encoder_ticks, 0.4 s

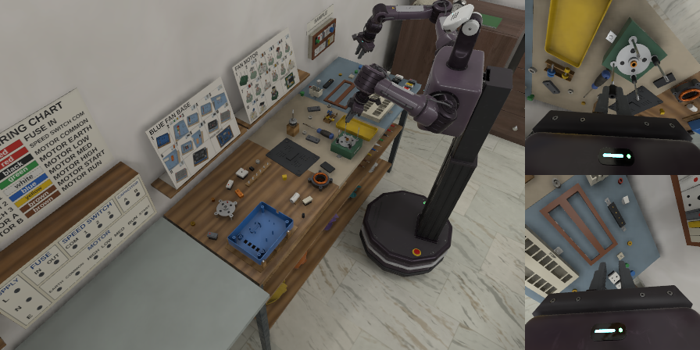R joints 130 74 -129 98 -75 -5 66, 513 -473 237, 30 -16 -94, 66 -68 32, 22. L joints 113 3 -117 107 -68 -4 26, 448 -6 165, 34 8 -94, -25 97 -1, 12. Torso joints 761. Base. Camera 217 1475 1440, 29 -59 -76, -92 -38 -6
3529,2895,576,3163,1194,1989,2794,22,3334,2084,715,3267,1278,2005,2346,12,761,0,0,2048

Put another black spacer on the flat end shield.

3529,2895,576,3164,1194,1989,2794,22,3320,2079,705,3263,1285,1992,2346,0,761,0,0,2048
